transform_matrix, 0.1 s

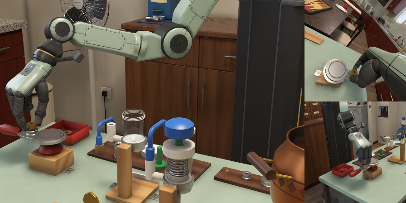R 733 -187 116, 1 1 -100, 100 6 1, 8, tips 18 38 148, 22 76 150, 9 53 78, -14 50 70. Camera 1268 853 563, -65 -69 -33, -73 69 0
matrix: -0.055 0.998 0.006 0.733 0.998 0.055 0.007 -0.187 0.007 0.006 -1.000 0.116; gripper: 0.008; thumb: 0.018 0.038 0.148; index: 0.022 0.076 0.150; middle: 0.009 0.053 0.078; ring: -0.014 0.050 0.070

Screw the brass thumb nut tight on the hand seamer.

matrix: 0.032 0.999 0.007 0.733 0.999 -0.032 0.007 -0.187 0.007 0.006 -1.000 0.117; gripper: 0.000; thumb: 0.026 0.080 0.127; index: 0.030 0.034 0.128; middle: 0.009 0.053 0.076; ring: -0.014 0.050 0.068
